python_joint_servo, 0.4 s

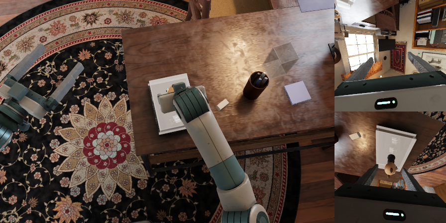R joints 67 -11 -55 74 -135 89 15, 675 249 147, 30 38 -88, -79 62 0, 88. L joints -26 54 47 143 34 -49 -135, 511 524 329, 99 10 -7, -11 98 -13, 128. Torso joints 642. Camera 363 42 1069, 26 20 -95, 59 -81 -1
right.servo_j([1.161, -0.197, -0.963, 1.291, -2.359, 1.555, 0.257])
right.gripper.move(0.088)
left.servo_j([-0.458, 0.937, 0.814, 2.498, 0.586, -0.862, -2.360])
left.gripper.move(0.128)
torso.move(0.642)

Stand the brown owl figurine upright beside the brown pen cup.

right.servo_j([1.175, -0.198, -1.025, 1.234, -2.332, 1.477, 0.264])
